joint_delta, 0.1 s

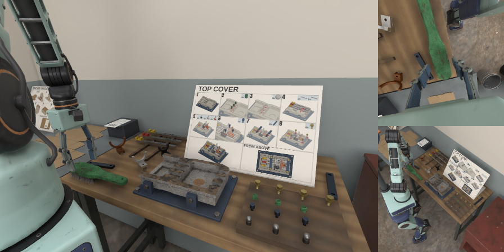R joints -60 29 2 122 -2 30 -42, 221 353 56, 0 -1 -100, -97 -26 1, 69. Torso joints 383. Base. Camera 53 -311 360, 68 64 -34, 67 -74 -6

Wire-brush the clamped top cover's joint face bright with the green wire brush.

R500518500500498481502500 B500500500
